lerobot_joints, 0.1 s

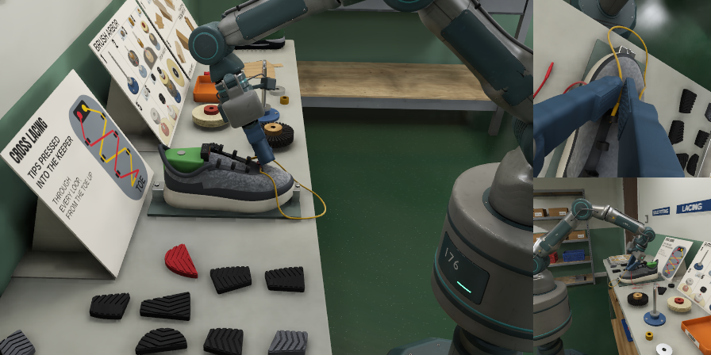R joints 30 43 75 10 90 -22, 524 -228 949, -32 39 -86, 23 92 33, 3. Torso joints 118. Base. Camera 849 650 1502, -29 -79 -54, -94 34 2
{"j1.pos": 29.6, "j2.pos": 43.5, "j3.pos": 75.3, "j4.pos": 10.4, "j5.pos": 89.6, "j6.pos": -22.0, "grip.pos": 3, "t1.pos": 118.4, "forward.pos": 0.0, "left.pos": 0.0, "turn_left.pos": 0.0}

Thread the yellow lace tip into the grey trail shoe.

{"j1.pos": 29.9, "j2.pos": 43.1, "j3.pos": 75.9, "j4.pos": 11.8, "j5.pos": 87.7, "j6.pos": -22.2, "grip.pos": 1, "t1.pos": 118.3, "forward.pos": 0.0, "left.pos": 0.0, "turn_left.pos": 0.0}
